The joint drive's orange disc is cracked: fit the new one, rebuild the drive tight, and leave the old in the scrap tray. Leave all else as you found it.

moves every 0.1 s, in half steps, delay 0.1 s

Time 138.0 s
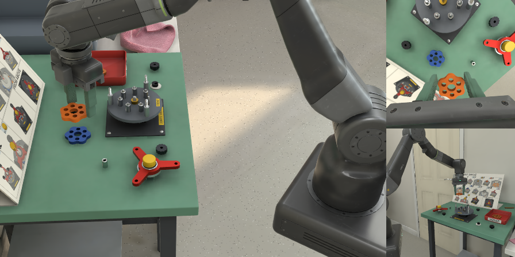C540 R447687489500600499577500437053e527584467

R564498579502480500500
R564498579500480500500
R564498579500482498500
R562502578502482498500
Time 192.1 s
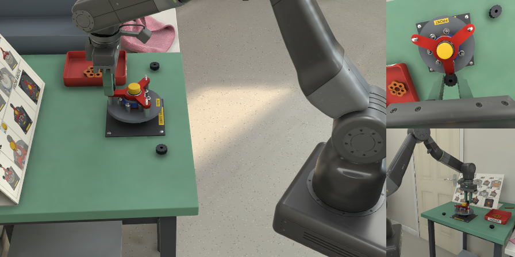C540 R455695513500600500500500400025e525586477

hold
hold
hold
hold
R502498500500450500500
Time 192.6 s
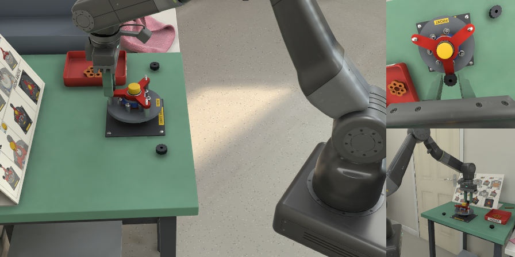C540 R455695513500600500500500400031e525586477

R502498500500400500500
R502500500500386500500
R502500500500386500500
R502498500500386500500
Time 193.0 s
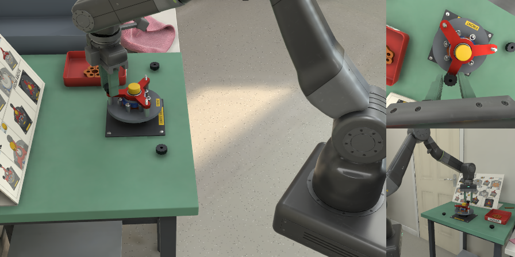C540 R455695513500600500565500424031e525586477

R502498500500384500500
R504498499500384500500
R504498499500386500500
R502498500500386500500
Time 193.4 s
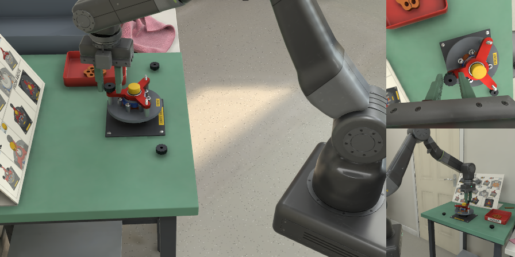C540 R455695513500600500600500502031e525586477

R500498500500384500500
R502500500500384500500
R502500500500386500500
R502498500500386500500
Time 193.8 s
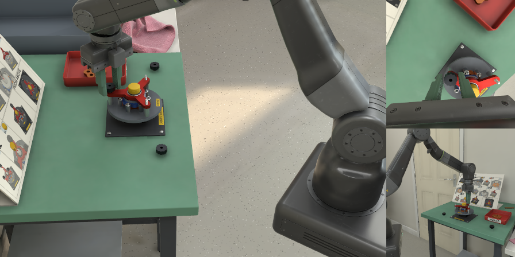C540 R455695513500600500562500579031e525586477

R502498500500384500500
R502498500500384500500
R502498500502386500500
R502498500502386500500
